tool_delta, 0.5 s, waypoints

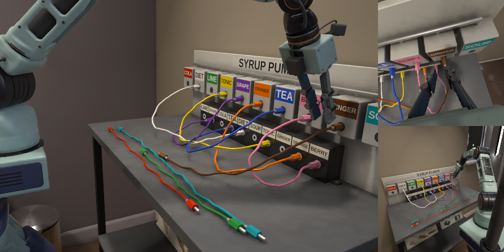R 311 165 736, 41 88 25, 52 0 -85, 28. Base. Camera 1221, 1 27 96, 100 -2 0

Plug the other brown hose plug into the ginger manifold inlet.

R419388474531500443500 B500500500
